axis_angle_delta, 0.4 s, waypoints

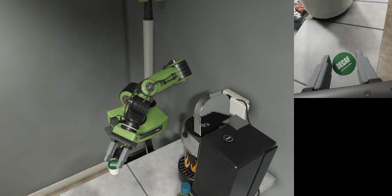R 385 -262 1260, 33 -68 -65, -90 -43 -1, 46. Camera 922 -434 1897, -72 42 -55, 51 86 -1

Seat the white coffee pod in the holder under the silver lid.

position: 1.9 5.6 8.2; rotation: -0.05 -0.02 1.00 18.0; gripper: 4.4
